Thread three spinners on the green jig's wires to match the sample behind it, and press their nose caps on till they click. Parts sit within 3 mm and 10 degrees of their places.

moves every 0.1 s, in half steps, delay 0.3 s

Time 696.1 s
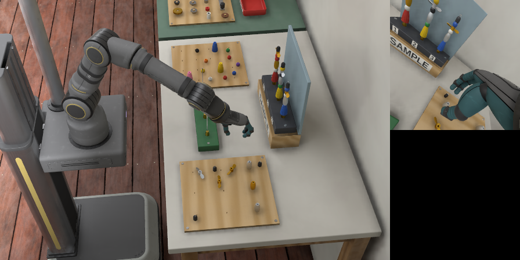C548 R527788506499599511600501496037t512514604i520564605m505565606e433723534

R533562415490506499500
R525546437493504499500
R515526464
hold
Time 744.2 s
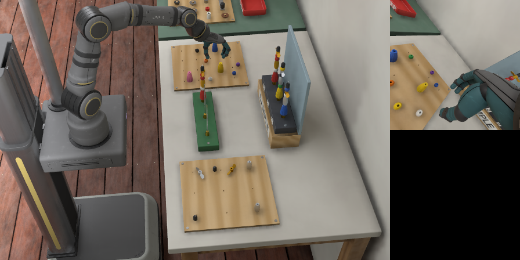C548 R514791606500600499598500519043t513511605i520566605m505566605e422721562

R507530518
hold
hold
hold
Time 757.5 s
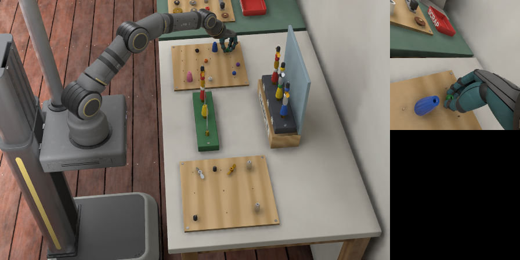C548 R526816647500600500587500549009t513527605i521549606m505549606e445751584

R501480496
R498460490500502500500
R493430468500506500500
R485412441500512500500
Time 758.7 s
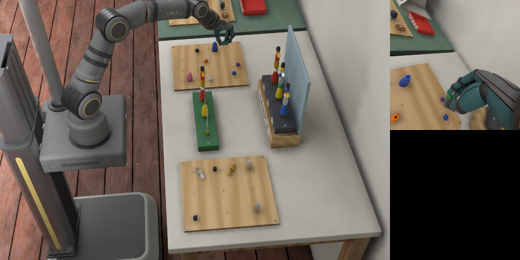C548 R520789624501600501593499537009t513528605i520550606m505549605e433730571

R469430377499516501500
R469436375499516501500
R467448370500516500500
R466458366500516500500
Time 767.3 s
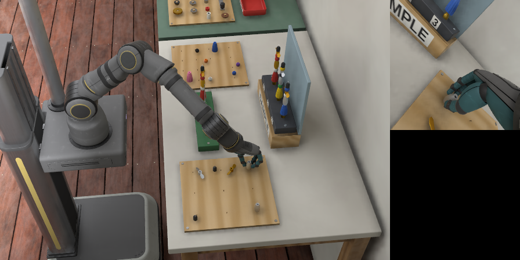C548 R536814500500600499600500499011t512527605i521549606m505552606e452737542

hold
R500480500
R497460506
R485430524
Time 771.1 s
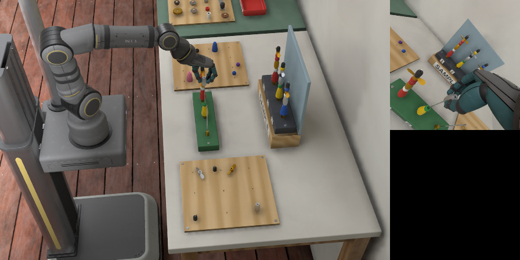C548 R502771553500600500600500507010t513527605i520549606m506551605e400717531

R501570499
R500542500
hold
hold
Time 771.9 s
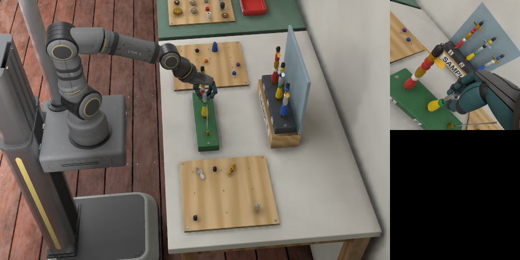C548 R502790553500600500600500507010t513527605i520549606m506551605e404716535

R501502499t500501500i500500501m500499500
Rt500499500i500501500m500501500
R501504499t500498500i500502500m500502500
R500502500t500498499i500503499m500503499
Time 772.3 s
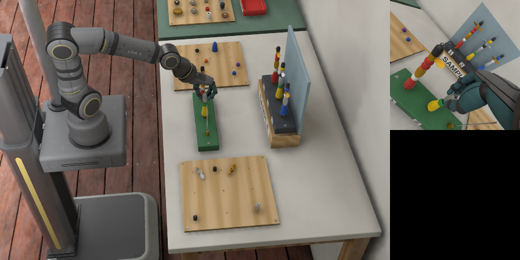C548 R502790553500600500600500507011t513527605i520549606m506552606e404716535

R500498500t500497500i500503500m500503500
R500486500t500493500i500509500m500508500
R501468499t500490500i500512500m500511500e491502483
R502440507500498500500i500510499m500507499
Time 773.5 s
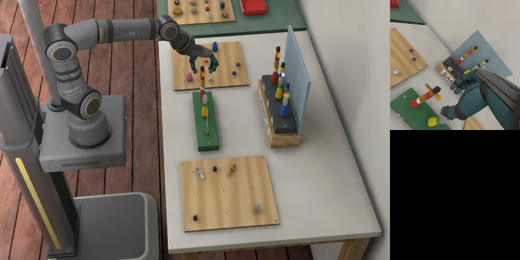C548 R501771568500600500599500513037t512515605i520564605m506564605e402716533

R492544637501490501500
R492550634501490501500
R492556632500490500500
R492562626501490499500
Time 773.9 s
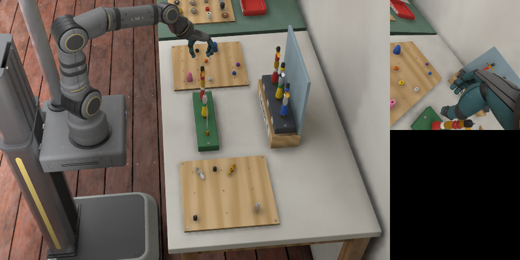C548 R500775592500600499598500518037t512515605i520564605m506564605e407716542

R492568623501490499500
R493574619501490499500e528532589
R493580616501490499500
R493584613501490499500
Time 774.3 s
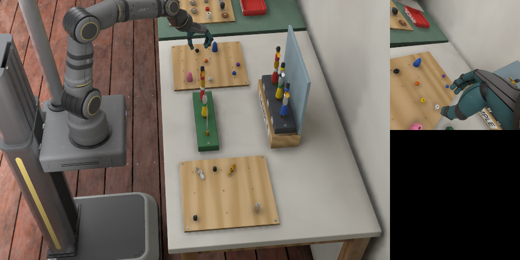C548 R498785614500600499597500524037t512515605i520564605m506564605e414718555

R493588608501490499500
R496582593501492501500
R497568572501494501500
R499544544
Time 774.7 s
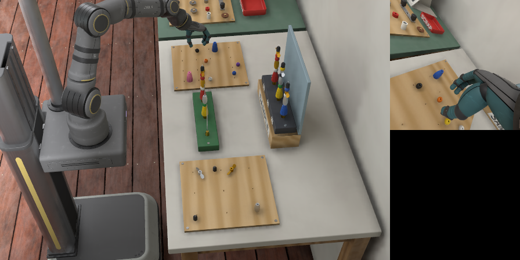C548 R497797632500600499596500529037t512515605i520564605m506564605e419724570

R499522521501498499500
hold
hold
hold
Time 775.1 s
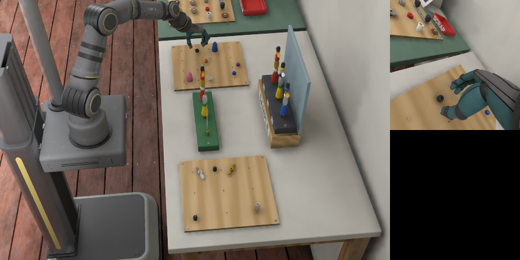C548 R496809645499600499595501532037t512515605i520564605m506564605e423732581

hold
hold
R501498496
hold
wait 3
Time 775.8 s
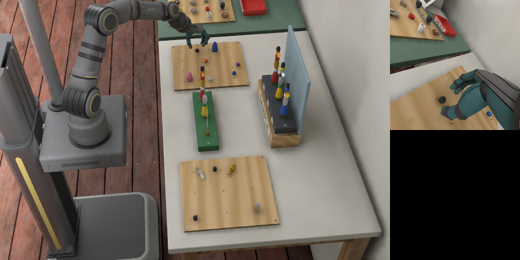C548 R496810647500600500595500533037t512515605i520564605m506564605e422732582

R501512501t500506500i500495500m500495500
R501526504
R501536504t500506500m500495500
R501534501t500506500i500496500m500495500
R501522499t500505500i500496500m500495500
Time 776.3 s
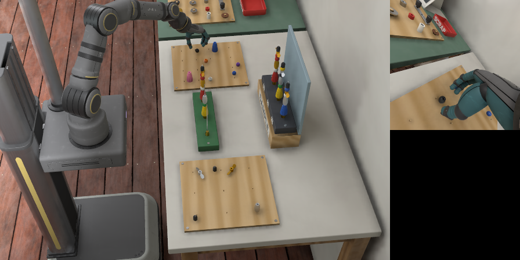C548 R496810646500600500595500533035t512516605i520563605m506563605e423732582

Rt500505500i500496500m500495500
Rt500505500i500495500m500495500
Rt500506500i500496500m500495500
Rt500506500i500495500m500495500
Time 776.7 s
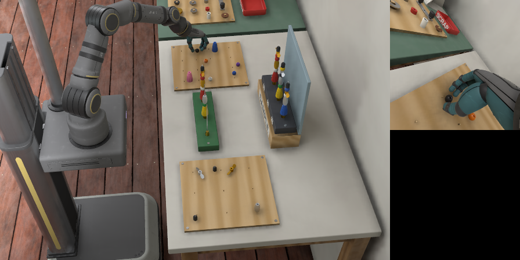C548 R496816647500600500595500533021t512523605i520557605m506556605e423735585

Rt500506500i500495500m500495500
Rt500501499i500497500m499500500
Rt500505498i499499499m500499499
Ri499500499
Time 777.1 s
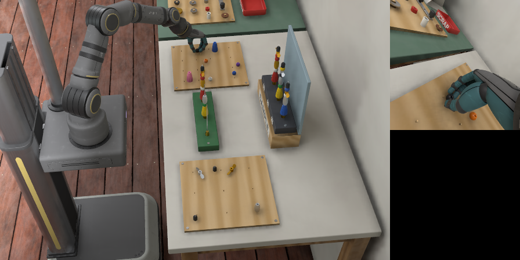C548 R496816647500600500595500533011t513529605i520552605m506551605e423735585

Rm500498499
Rt501504499
hold
R501490499
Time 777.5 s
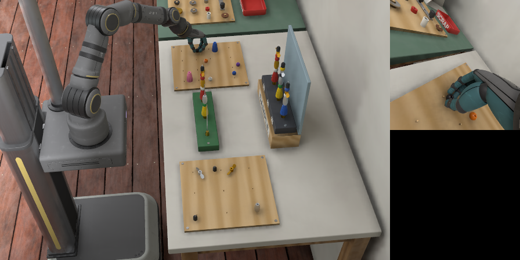C548 R496816647500600500595500533009t512529605i520551605m505551606e423735585

R500472497
R501444487501502501500
R502412469501504501500
R505394443500508500500
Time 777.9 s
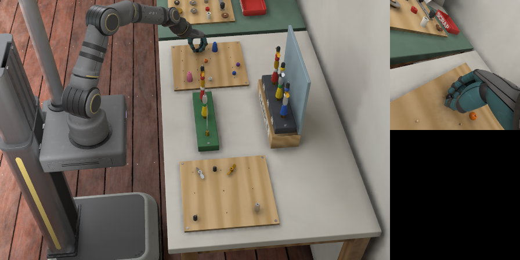C548 R496816647500600500595500533009t513530605i520552605m505551605e423735585

R505390421500508500500t499503499
R506396405500510500500
R507404392500510500500
R508410385499510501500
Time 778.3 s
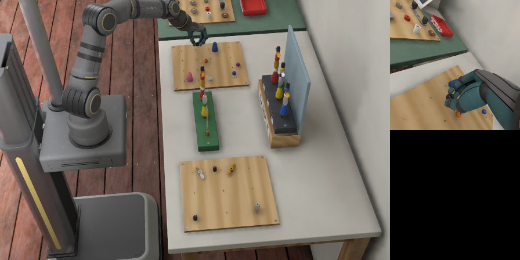C548 R496804643500600500595500531009t513530605i520553605m505551605e422729579

R508416383499508501500
R508422380499508501500
R508428377499510501500
R508434374500510500500
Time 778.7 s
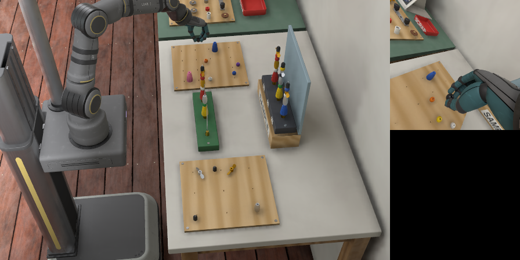C548 R497787626500600501597500525009t512530605i520552605m505551605e417721565

R508438371500510500500
R508448366500510500500
R508456363499510501500
R510470361499510501500
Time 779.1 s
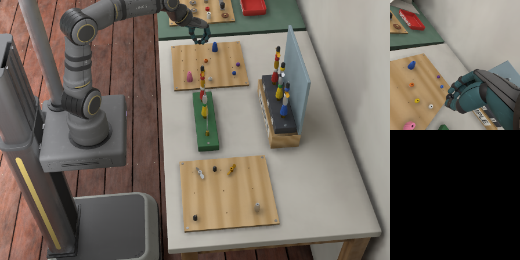C548 R499774606500600500598500520009t512530605i520552605m505551605e412717551

R511482360499510501500
R510498358499510501500
R510514361500510500500e477506455
R508524377500508500500
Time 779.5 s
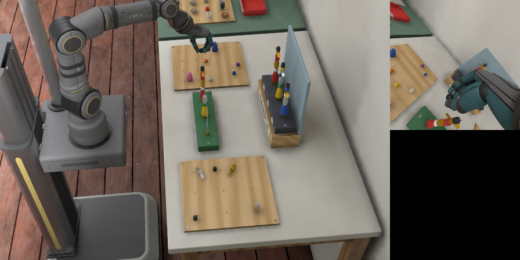C548 R500766583500600500599500515009t512530605i520552605m505551605e406716539

R507528407500506500500
R505522438
hold
hold
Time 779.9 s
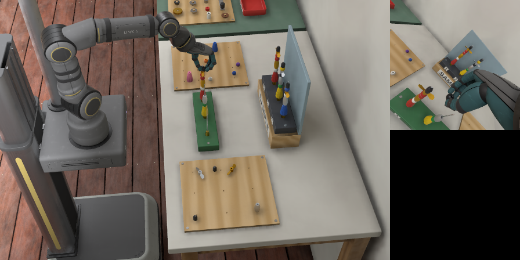C548 R502768560500600501600500509009t512530605i520552605m505551605e401717532

hold
R501500499
hold
hold
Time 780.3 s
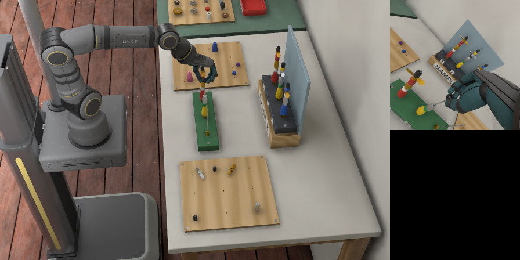C548 R502770553500600500600500508009t512530605i520552605m505551605e400717530

R500506500
R499514499
R499522499
R499530499
R501544499
R501558499
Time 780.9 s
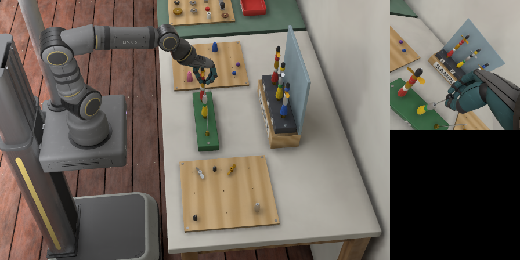C548 R502772552500600500600500508009t512530605i520552605m505551605e400717530

R501558499
R501548499
R501530499
hold
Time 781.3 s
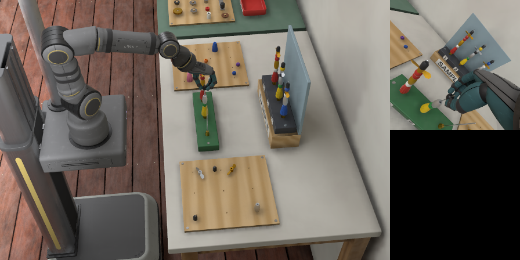C548 R502779552500600500600500508009t512530605i520552605m505551605e401717531

hold
hold
hold
hold
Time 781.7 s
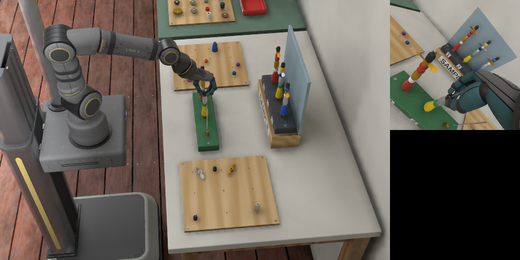C548 R502785552500600500600500508009t512530605i520552605m505551605e402716533

hold
R500500500
hold
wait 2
R503502500t500502500i500499500m500499500
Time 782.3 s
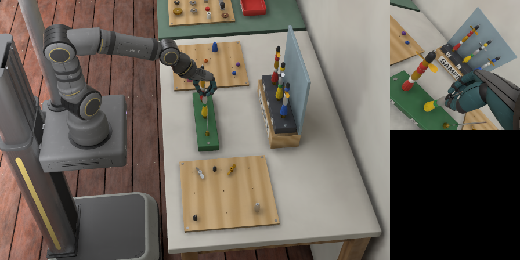C548 R502785552500600500600500508009t512530605i520552605m505551605e402716533

Rt500499500i500499500m500499500
R503504500i500501500m500501500
Rt500498500i500502500m500502500
R500500500t500498500i500503500m500503500
R500494500t500497500i500504500m500503500
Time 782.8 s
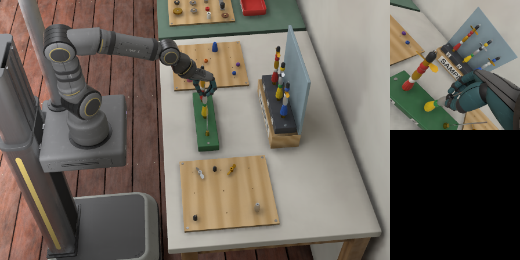C548 R502785552500600500600500508010t512529605i520552605m505551606e402716533

R500480497t500491500i500509500m500508500
R504462493500502500500t500490500i500509500m500509500
R514438472500504500500i500505500
R525424446500508500500i500501500
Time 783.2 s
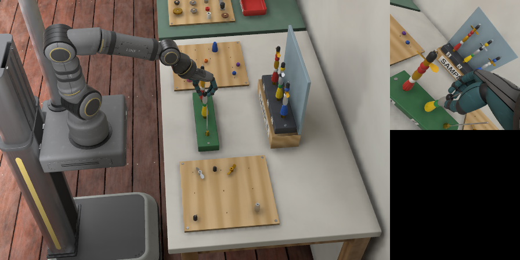C548 R502785553500600500600500508015t512527605i520555605m505553606e402716533

R534436413500512500500
R537462391500516500500
R531494377500516500500e527498510
R520516371
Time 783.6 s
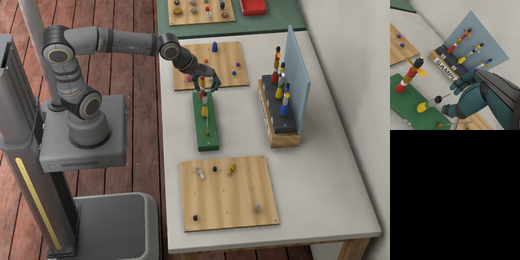C548 R504776549500600500600500506033t512517605i520563605m505562606e401717532

R500534371499494499500
R484548376497480500500e515504481
R470560382497466500500
R463574392499460499500
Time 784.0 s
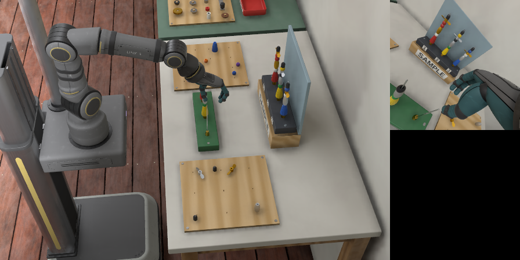C548 R509773530500600501600500498033t512517605i520562605m505562606e405716533

R458590403500460500500
R458604417500464500500
R464612434499472501500
R470614448499478501500
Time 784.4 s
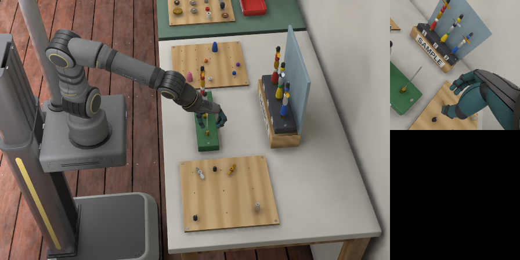C548 R505782510500600500599500513033t512517605i520562605m505562606e406718525

R478598465499484501500
R487574479500488500500
R494542489
hold
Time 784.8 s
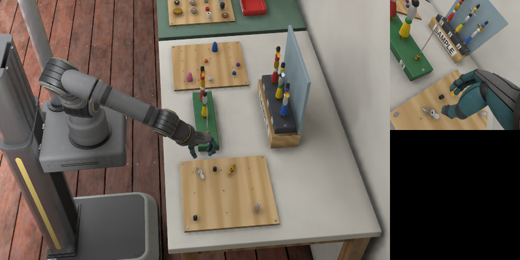C548 R499800497500600500595500531033t512517605i520562605m505562606e404726507

hold
R501500501
hold
hold
